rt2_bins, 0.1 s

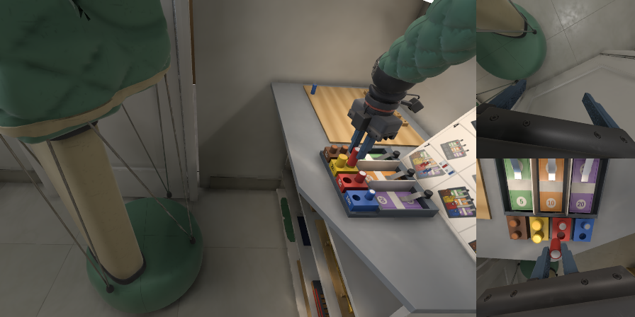R 309 -642 912, 0 0 -100, -54 -84 -1, 21. L 12 352 656, 0 0 -100, 0 100 0, 110. Base. Camera -295 -707 1306, 61 44 -65, 63 -77 7

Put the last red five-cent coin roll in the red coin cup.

0 125 126 127 128 128 128 254 128 128 128 128 128 128 0 128 128 128
